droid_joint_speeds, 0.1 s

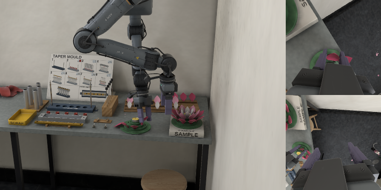R joints -52 -2 2 130 -1 -78 -1, 140 -250 242, 0 0 -100, 0 -100 0, 94. L joints 5 25 -94 87 5 -43 35, 77 -8 74, 9 -32 -94, -83 -55 11, 41. Torso joints 746. Base. Camera -158 -1797 898, 11 93 -36, 99 -12 1

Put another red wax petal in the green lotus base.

[0.00, -0.01, 0.02, 0.00, -0.01, 0.00, -0.01, 0.00, -0.02, -0.13, 0.09, -0.19, -0.16, -0.02, 0.06, 0.61, 0.000, 0.000, 0.000, 0.00]
